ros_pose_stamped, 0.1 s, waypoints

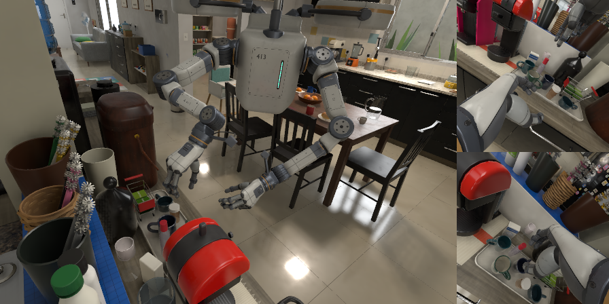R 530 -198 231, 5 -4 -100, 80 -59 6, 40, tips 15 19 124, 24 74 125, 6 74 125, -10 41 66, -21 39 59. L 386 -89 103, -8 -89 -45, -100 9 0, 51, tips 15 -14 125, 24 -80 125, 6 -80 125, -10 -40 66, -22 -39 59. Camera 1075 -9 694, -86 -10 -50, -16 99 7
right_pose: {position: {x: 0.5303, y: -0.1981, z: 0.2311}, orientation: {x: 0.893, y: 0.450, z: 0.012, w: 0.028}}
right_gripper: {position: 0.0404}
right_thumb: {thumb_x: 0.0150, thumb_y: 0.0188, thumb_z: 0.1245}
right_index: {index_x: 0.0241, index_y: 0.0743, index_z: 0.1251}
right_middle: {middle_x: 0.0063, middle_y: 0.0743, middle_z: 0.1253}
right_ring: {ring_x: -0.0097, ring_y: 0.0405, ring_z: 0.0656}
right_little: {little_x: -0.0215, little_y: 0.0393, little_z: 0.0594}
left_pose: {position: {x: 0.3856, y: -0.0889, z: 0.1034}, orientation: {x: 0.574, y: -0.631, z: 0.354, w: 0.385}}
left_gripper: {position: 0.0508}
left_thumb: {thumb_x: 0.0151, thumb_y: -0.0140, thumb_z: 0.1245}
left_index: {index_x: 0.0241, index_y: -0.0798, index_z: 0.1254}
left_middle: {middle_x: 0.0062, middle_y: -0.0797, middle_z: 0.1254}
left_ring: {ring_x: -0.0097, ring_y: -0.0399, ring_z: 0.0659}
left_little: {little_x: -0.0217, little_y: -0.0392, little_z: 0.0592}

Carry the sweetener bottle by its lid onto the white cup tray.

right_pose: {position: {x: 0.5274, y: -0.1959, z: 0.2337}, orientation: {x: 0.893, y: 0.450, z: 0.010, w: 0.027}}
right_thumb: {thumb_x: 0.0150, thumb_y: 0.0188, thumb_z: 0.1244}
right_index: {index_x: 0.0240, index_y: 0.0747, index_z: 0.1251}
right_middle: {middle_x: 0.0058, middle_y: 0.0752, middle_z: 0.1250}
right_ring: {ring_x: -0.0097, ring_y: 0.0398, ring_z: 0.0649}
right_little: {little_x: -0.0211, little_y: 0.0390, little_z: 0.0595}
left_pose: {position: {x: 0.3854, y: -0.0888, z: 0.1036}, orientation: {x: 0.574, y: -0.631, z: 0.357, w: 0.381}}
left_gripper: {position: 0.0516}
left_thumb: {thumb_x: 0.0152, thumb_y: -0.0136, thumb_z: 0.1235}
left_index: {index_x: 0.0241, index_y: -0.0802, index_z: 0.1254}
left_ring: {ring_x: -0.0098, ring_y: -0.0398, ring_z: 0.0659}
left_little: {little_x: -0.0216, little_y: -0.0392, little_z: 0.0593}
